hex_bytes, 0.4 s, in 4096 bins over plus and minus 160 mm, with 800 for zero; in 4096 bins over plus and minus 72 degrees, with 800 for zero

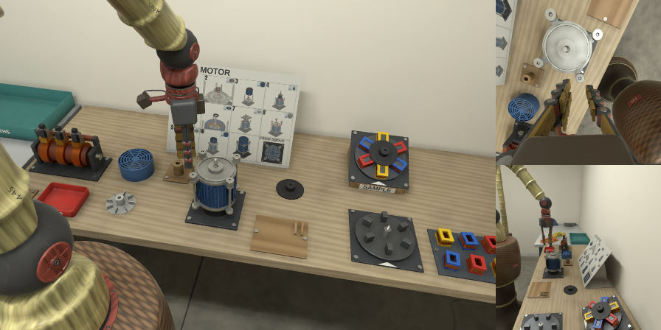R -125 585 690, 0 100 1, 24 1 -97, 27. Base. Camera 1614, 3 66 75, 100 -4 0

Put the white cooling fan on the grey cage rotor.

41B5E574D7FC8075D8B46800800800
